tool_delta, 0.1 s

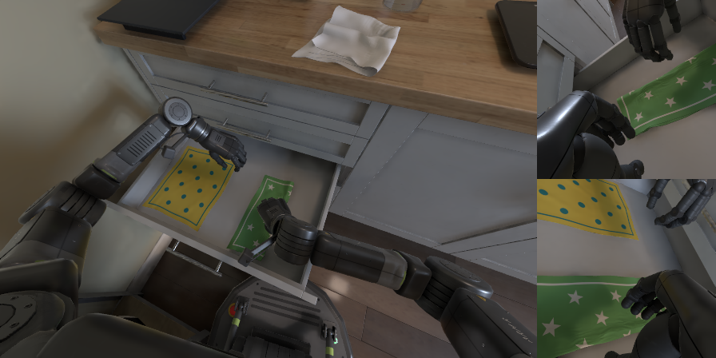R -35 589 161, 0 100 0, -44 0 90, 54, tips 15 12 124, 21 81 125, 4 81 125, -12 82 121, -28 84 109. L -159 543 337, 0 100 0, -97 1 25, 26, tips 15 -26 124, 21 -67 126, 4 -67 125, -13 -68 122, -27 -70 109. Base. Head 14 46. Camera 1155, -6 88 47, 100 7 0

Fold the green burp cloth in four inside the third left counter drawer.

R500513503499500516501t500500500i500500500m500500500r500500500l500500500 L499518499500500499499t500500500i500499500m500500500r500500500l500500500 B500500500
